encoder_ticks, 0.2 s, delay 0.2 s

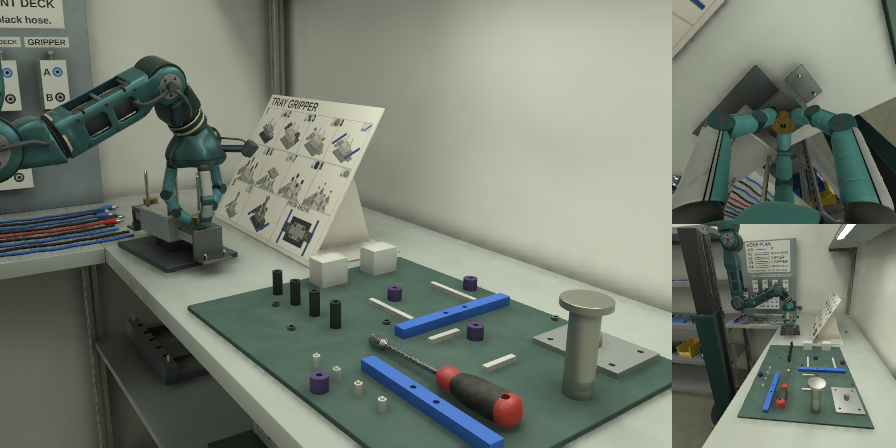R joints 11 -6 121 14 -78 160, 395 -36 85, 0 0 -100, -98 -17 0, 19, tips 0 -18 149, 15 9 149, -15 8 148. Torso joints 805. Base. Camera -260 -924 361, 72 64 -26, 66 -75 0
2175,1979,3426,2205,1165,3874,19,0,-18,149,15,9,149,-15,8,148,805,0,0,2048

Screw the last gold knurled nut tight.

2157,1975,3431,2159,1184,3935,4,0,-2,140,-1,-7,138,2,-5,137,805,0,0,2048
